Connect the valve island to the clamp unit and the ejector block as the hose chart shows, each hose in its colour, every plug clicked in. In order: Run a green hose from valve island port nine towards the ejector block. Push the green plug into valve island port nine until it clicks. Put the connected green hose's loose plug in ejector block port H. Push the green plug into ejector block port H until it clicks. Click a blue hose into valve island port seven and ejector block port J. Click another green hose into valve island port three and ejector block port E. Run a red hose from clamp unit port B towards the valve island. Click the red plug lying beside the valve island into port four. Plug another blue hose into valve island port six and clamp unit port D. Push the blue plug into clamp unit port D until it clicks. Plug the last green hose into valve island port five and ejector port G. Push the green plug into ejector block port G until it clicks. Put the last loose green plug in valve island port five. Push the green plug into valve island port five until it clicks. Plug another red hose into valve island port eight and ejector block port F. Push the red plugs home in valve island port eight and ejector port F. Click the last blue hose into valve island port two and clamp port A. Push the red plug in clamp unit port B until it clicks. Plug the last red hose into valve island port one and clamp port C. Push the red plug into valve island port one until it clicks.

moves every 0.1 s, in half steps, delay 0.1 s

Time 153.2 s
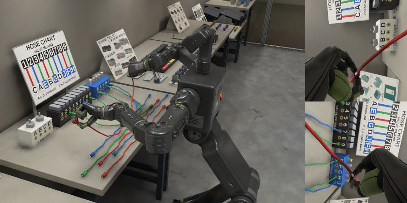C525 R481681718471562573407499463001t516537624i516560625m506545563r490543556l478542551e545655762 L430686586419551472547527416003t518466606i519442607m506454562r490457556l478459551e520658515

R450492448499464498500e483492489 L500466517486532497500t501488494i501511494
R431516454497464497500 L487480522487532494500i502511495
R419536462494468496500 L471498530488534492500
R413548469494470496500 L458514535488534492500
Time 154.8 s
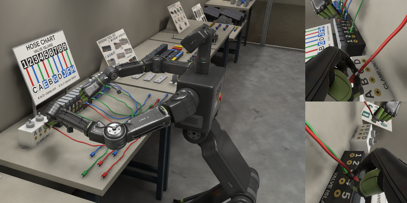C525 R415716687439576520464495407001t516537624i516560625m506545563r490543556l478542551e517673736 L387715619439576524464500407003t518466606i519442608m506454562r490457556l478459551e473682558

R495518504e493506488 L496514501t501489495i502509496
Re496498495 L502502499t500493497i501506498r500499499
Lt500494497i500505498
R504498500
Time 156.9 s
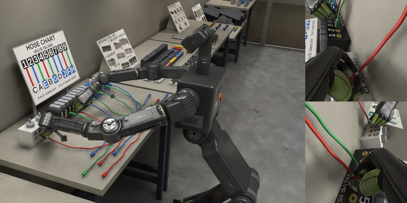C525 R410727688447583516464496407001t516536624i516559625m506545563r490543556l478542551e513678728 L382730621444580520467500406003t518466606i518442608m506454562r490457556l478459550e470685571

R497498508t500519492i503482493 L495490504501500504500t500490495i502509495
L495490504t500489495i502510495
Lt499488494i502511494
hold
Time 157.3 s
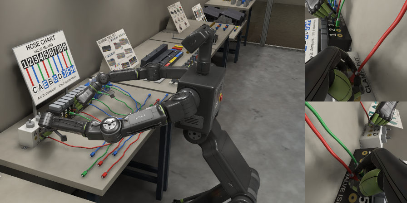C525 R410727689447583516464496407000t516537623i516560625m506545563r490543556l478542551e513679727 L382730622443580520466500406003t519466606i518442608m506454562r490457556l478459550e470685571

hold
hold
R495496510t501522491i504478491
R493496515t501526488i505475488
R489494521t501527488i505474488
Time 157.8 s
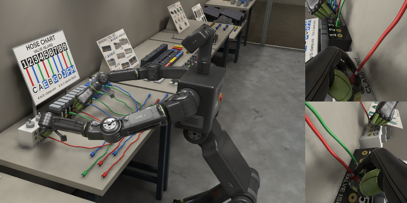C525 R410726689447583516465496407000t516537623i516560625m506545563r490543556l478542551e513679727 L382730622443580520466500406003t519466606i518442608m506454562r490457556l478459550e470685571

R485494523
R483494524
R483496524t502526488
R483498522
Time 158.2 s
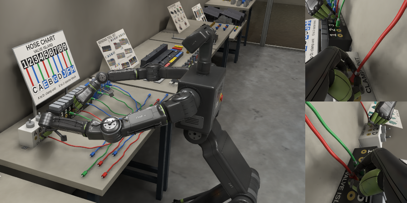C525 R409726690447584516465495406000t517538623i516560625m506545563r490543556l478542551e512679724 L382730622443580520466500406003t519466606i518442608m506454562r490457556l478459550e469685572

R489502517
R490504519
R491506516
R493504515
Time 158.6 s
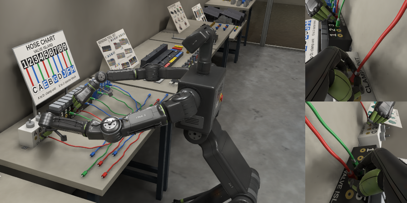C525 R408726690447584515465495406000t518538623i516560625m506545563r490543556l478542551e511679723 L382730622443580520466500406002t519466606i518442608m506454562r490457556l478459550e469685572

R495502515
R502502512
R509502507
R511502502
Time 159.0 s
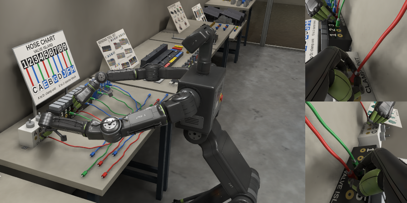C525 R408726690447583516465495407000t517538623i516561625m506545563r490543556l478542551e512679726 L382730622443580520466500406002t519466606i518442608m506454562r490457556l478459550e469685572

R513502499
hold
hold
hold
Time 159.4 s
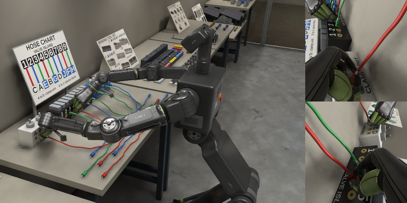C525 R409726690447583516464495407000t514538623i516561625m506545563r490543556l478542551e513679727 L382730622443580520466500406002t519466606i518442608m506454562r490457556l478459550e470685571

R499498503t505525489i505472487
R491496505 Lt497489494
R485496510
R482496515
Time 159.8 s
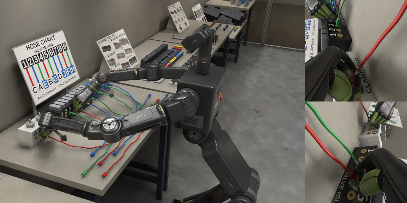C525 R408726690447583516464496407000t517538623i517561625m506545563r490543556l478542551e512679725 L382730622443580520466500406002t519466606i518442608m506454562r490457556l478459550e470685572

R484498519
R486498520
R488502520
R487504518
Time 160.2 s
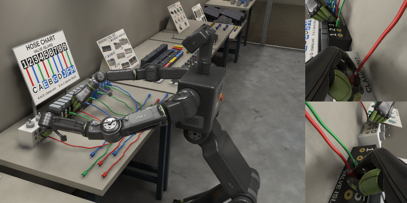C525 R407725690448584515465495406000t522539623i517561625m506545563r490543556l478542551e511679722 L382730621443580520467500406002t518466606i518442608m506454562r490457556l478459550e469685572

R489506517
R491508516
R493506515
R495504515 Li502512493
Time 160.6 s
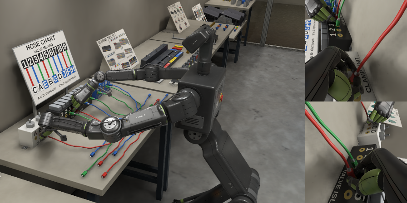C525 R406725690447584515465495406000t523539623i517561625m506545563r490543556l478542551e510679721 L382730621443580520467500406002t518466606i518442608m506454562r490457556l478459550e469685572

R502502510
R508502505
R510504503e506496515
R511504500
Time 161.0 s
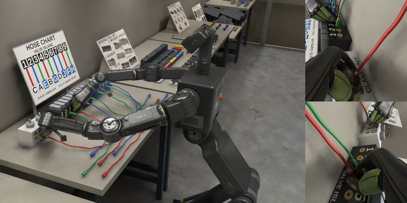C525 R407726690447583516464495407000t521539623i516561625m506545563r490543556l478542551e512679724 L382730622443580520466500406003t518466606i518442608m506454562r490457556l478459550e469685572

hold
R506500500
Rt501525488
hold
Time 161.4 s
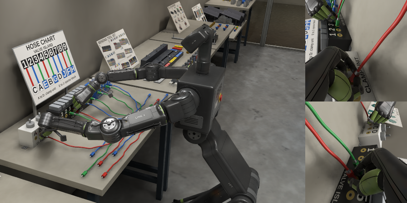C525 R408726690447583517464496407000t519539623i516561625m506545563r490543556l478542551e512678725 L382730622443580520466500406002t518466606i518442608m506454562r490457556l478459550e470685571

Lt499486493i503514492
L494486502t500480488i504520486m500501501r500500501l501500501
L489482504t500478487i505520485
Rt503525488 L481482507i504521485
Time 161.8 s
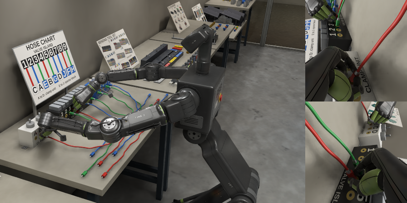C525 R408726690447583517464496407000t520539623i516561625m506545563r490543556l478542551e512678726 L381730622444580520466500406002t518466606i519442608m506455563r490457556l478459551e469685572

L478482509i504521485r500500499
L478482509t502478487i504521486m500499499
L479482508
L479484506501496502500
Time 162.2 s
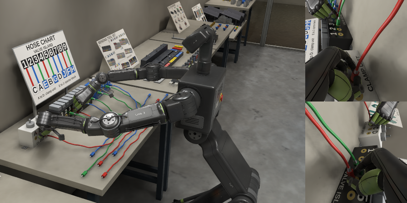C525 R409726690447583517464496407000t523539623i516560625m506545563r490543556l478542551e512678725 L380729622443580521465500406001t520465606i519441608m506455563r489457556l478459551e468683578

L479488506
L479490506
L479490508
L481488507
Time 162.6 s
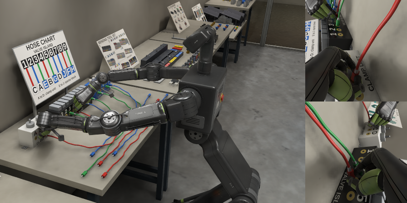C525 R409726689447583517464496407000t523539623i516560625m506545563r490543556l478542551e512678725 L380729622442579522464499407001t521464606i519441608m506454562r489457555l478459551e467682579

L484488504
L490488502
L497488499
L502488499e502492482
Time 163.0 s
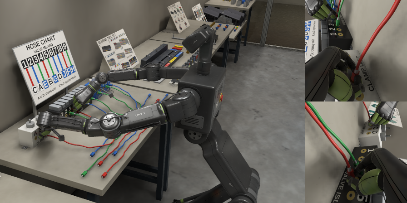C525 R408726690447583517464496407000t523539623i516560625m506545563r490543556l478542551e512678725 L380729622442579521465499406001t521464606i519441608m506454562r490457555l478459551e468684575

Rt498524488i505473487 L504490499
L504490500
L504490500
Rt496523489
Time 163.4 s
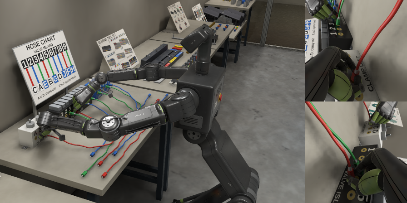C525 R408727690447583517464496407000t524540622i516561625m506545563r490543556l478542551e512678726 L380729622443579520466499406001t520464606i518441609m506454562r490457556l478459551e469684572

hold
Lt500484490i503517489
R498496505t496521491i505475489 L503494501t500494497i501507497
R492496507 L501496504t500501500i500499500
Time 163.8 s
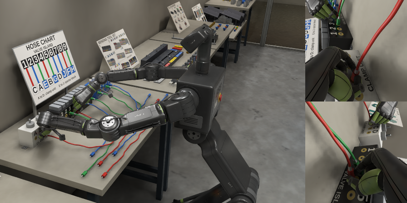C525 R408726690447583516464496407000t525540622i515560625m506545563r490543556l478542551e512678725 L380729622443580520466500406001t520464606i519441609m506454562r490457556l478459551e469684572

R490496508t495519492i505476490 Lt500503500i499497500
R493500509t494514494i503482493 Lt500505500i499495500
R500500506t496504499i501494498 Lt499508501i499493499m500501505r500502505l500501502
R505500502t498497501i500501500 Lt498506501i499495499m500501506l501502505
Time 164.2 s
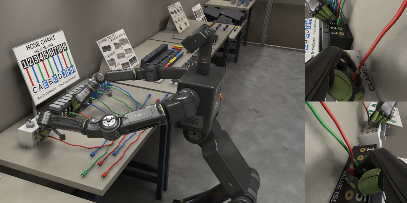C525 R407726690447583516464496407000t527541622i515561625m506545563r490543556l478542551e511678723 L380729622443579520467500406009t520470607i518436609m506455563r490458556l478459552e469683573

R506500500t498495501i500503500 L508500499t498502500i500498499m500500506r500502510l500501504
R507498497t498495500i500504500 L513498499m500500506r500501509l500501502
Ri500503500 L513492499t499499499m500501505l500500502
R511496496t497495501i500501500m500499503r500499502l500499502 L512482498i500501500m500501504r500500506
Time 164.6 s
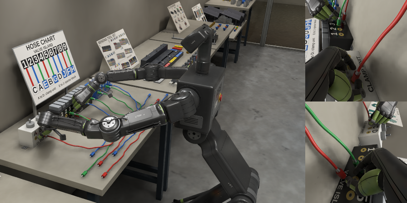C525 R407726690447583517464496407004t525536622i515565625m506545563r490543556l478542551e512678725 L381728622443580520467500406012t518472607i518434608m506456572r490460567l478460556e469684570

R527502487t494494502m500500504r500499504 L510472498m500501503r500500501
R543508479502498499500t493494502m500497506r500497505l501498506 L506466498r500500499l500500502
R535508485t494496501m500500507r500499506l500499503 L504466500
Rt496498500m500500504r500500504l501497504 L504470500r500500498
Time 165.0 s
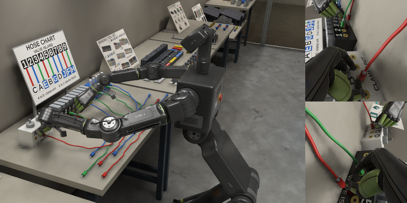C525 R413728687447583517465497406009t518530624i515565625m506542569r490540561l478540556e514679730 L382722622443580520467500406011t518472606i518434608m506457574r490460567l478460558e470682568

Rt497499500m500501504r500500504l501499503 L504482500l501500501
Rt498499500r500500502 L503492501
Rr500500502
Ri499500500m500500502l500500501
Rr500500501l500500501
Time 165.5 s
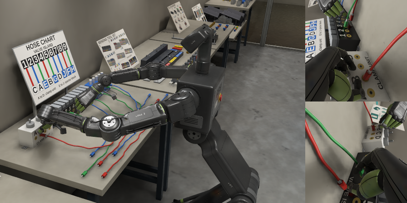C525 R413728686447583517465497406010t515529624i515565625m507543574r490541566l479539559e514679730 L382720622443580520467500406011t518472606i518434608m506457574r490460566l479460559e469681568

Ri499501500
R504498500 L505496502
hold
R504496500 L504496500
R504496500
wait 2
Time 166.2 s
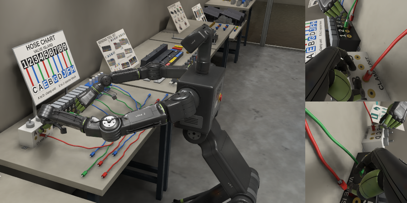C525 R414728686447583517465497406011t515529624i515565625m507543574r490541566l479539559e515679730 L382720622443580520467500406011t518472606i518434608m506457574r490460566l479460559e470681567

R506498500 L506486500
R510498498 L510472498
R512496498i500500501 L516458496500498500500
R514494497 L521452494500494500500
R514482497e503486507 L534458489499484498500
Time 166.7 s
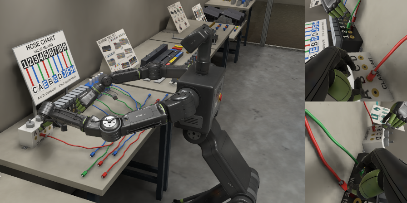C525 R415728686447583517465497407011t515529624i515566626m507543574r490541566l479539559e515678732 L384714621443580519468500405011t518472606i518434608m506457574r490460566l479460559e471679563

R515470499i500499499e502478510 L546472487500476496500t500501500i500499500
R523454504500504500500 L552484484502472495500
R536448516500508500500 L553490486502472495500
R551456538500516500500i500501500 L553490486500472496500
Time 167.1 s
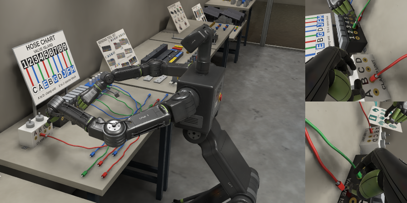C525 R419721686448583518463497407010t515529624i515565625m507543574r490541566l479539559e518672738 L393710617443581509485501401012t518472606i518434608m506457574r490460566l479460559e478678548

R564472561499524498500t500499500 L553490486500472496500
R570480572499530496500 L553490486502470493500e525480460
R571482574499530496500 L551490487502470495500t500501500
R570482572499530496500 L550490485502472495500
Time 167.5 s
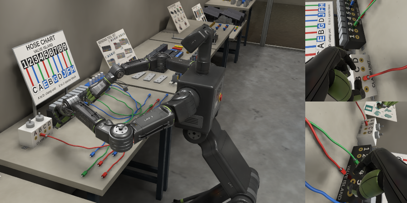C525 R432715699453584527447497415012t515528624i515565625m507543574r490541566l479539559e530667752 L404708614445583497507501400012t518472606i518433608m506457574r490460566l479460559e484674539

R570482572499530496500i500501500e562486549 L550492485502472493500
R568482570499528498500e565486546 L548492486500472494500
R568482572499528498500 L546492487500472496500
R569484574499530496500 L541492489500476496500
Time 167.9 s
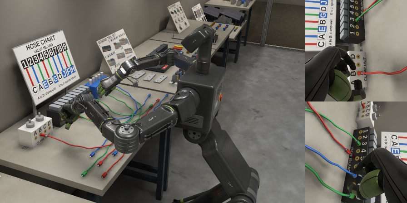C525 R447712715460585535430497428012t515528624i515566625m507543574r490541566l479539559e544665762 L414707610449585487527501404013t518473606i518433608m506457574r490460566l479460559e489673533

R568480572499530496500t500499500i500501500 L531492490500482496500i500499499
R566482571500528496500 L523496493501486497500
R565484569500526496500 L518496495499490498500i500499500
R558486561499524496500e558488518 L510496498
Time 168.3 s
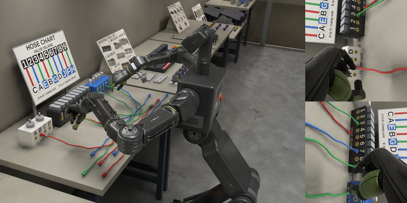C525 R461708731471586542417499445013t515527624i515567625m507543574r490541566l479539559e559664768 L420706608453586481540501408013t518473606i518433607m506457574r490460566l479460559e491672531

R550486552499522498500
R536490538501516497500
R528494528501512497500 L502500499
R515494516
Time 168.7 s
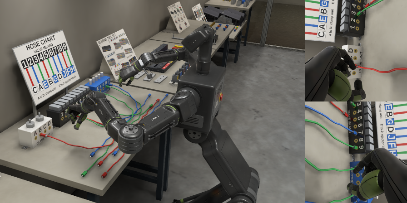C525 R471706741479586545410500457013t515527624i515567625m507543574r490541566l479539559e568662771 L421706608454586480541500409013t518473606i518432608m506457574r490460566l479460559e491671531

hold
hold
hold
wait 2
R501498497 L502498499
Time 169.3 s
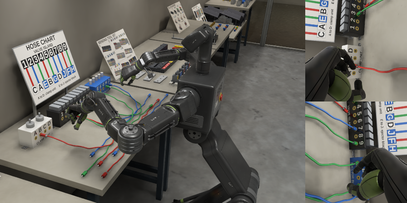C525 R472706742480586546409501459013t515527624i515567625m507543574r490541566l479539559e568662771 L421706607454586480541500409013t518473606i518432608m506457574r490460566l479460559e491671531

L501500497
hold
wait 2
Lt500501501i499499502
Lt500507509i498492511
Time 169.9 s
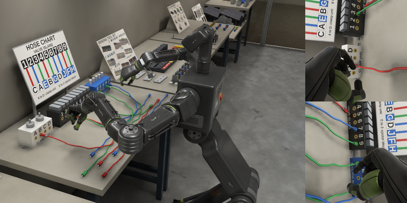C525 R472706742480586546409501459013t515527624i515567625m507543574r490541566l479539559e568662771 L421706607454586480541500409014t518473606i517432608m506457574r490460566l479460559e491671531

Lt500520517i497477517
Lt499531516i498470513
Lt500531508i500475505
Lt498519501i501485499
